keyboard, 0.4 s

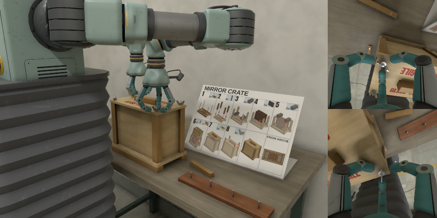R -26 235 839, 0 100 0, -13 0 -99, 37, tips 0 -27 133, 23 14 132, -23 13 132. L -117 234 1105, 0 100 0, 100 0 -2, 37, tips 0 27 133, 23 -13 133, -23 -14 133. Base. Camera 1261, 0 26 97, 100 1 0

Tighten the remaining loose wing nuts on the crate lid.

R> d2 w1 q47 L> s1 q47
